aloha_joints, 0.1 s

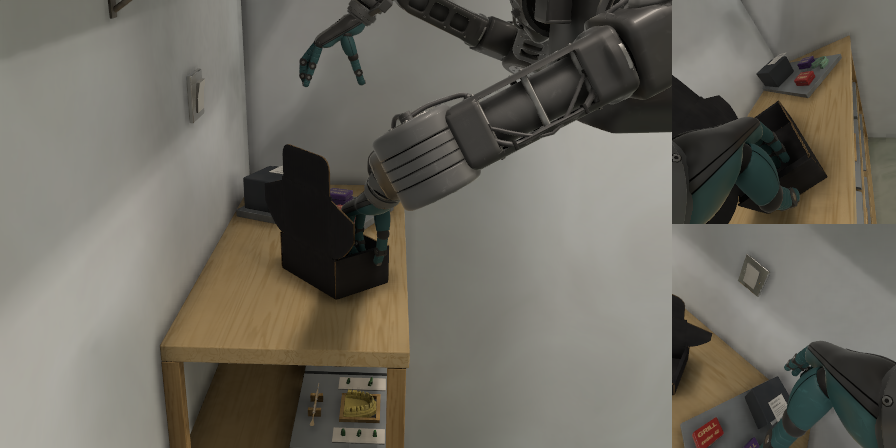R joints -33 57 52 123 69 -79 6, 397 -511 1178, 0 0 -100, 100 0 0, 96, tips 15 -12 123, 21 106 124, 4 106 125, -13 107 122. L joints 66 11 -107 102 32 -49 56, 356 -150 930, -1 0 -100, -55 84 0, 37, tips 15 -21 124, 21 -73 125, 4 -73 125, -12 -73 122. Torso joints 495. Base. Camera 482 1137 1473, -5 -93 -35, -100 6 -1
[1.155, 0.198, -1.867, 1.776, 0.551, -0.863, 0.972, 0.38, 0.015, -0.021, 0.124, 0.021, -0.073, 0.125, 0.004, -0.073, 0.125, -0.012, -0.073, 0.122, -0.574, 0.997, 0.909, 2.153, 1.208, -1.381, 0.106, 1.00, 0.015, -0.012, 0.123, 0.021, 0.106, 0.124, 0.004, 0.106, 0.125, -0.013, 0.107, 0.122, 0.495, 0.000, 0.000, 0.000]

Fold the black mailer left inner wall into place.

[1.148, 0.193, -1.885, 1.758, 0.531, -0.845, 0.988, 0.39, 0.015, -0.021, 0.124, 0.021, -0.073, 0.125, 0.004, -0.073, 0.125, -0.012, -0.073, 0.122, -0.573, 0.997, 0.909, 2.153, 1.209, -1.381, 0.106, 1.00, 0.015, -0.012, 0.123, 0.021, 0.106, 0.124, 0.004, 0.106, 0.125, -0.013, 0.107, 0.122, 0.495, 0.000, 0.000, 0.000]
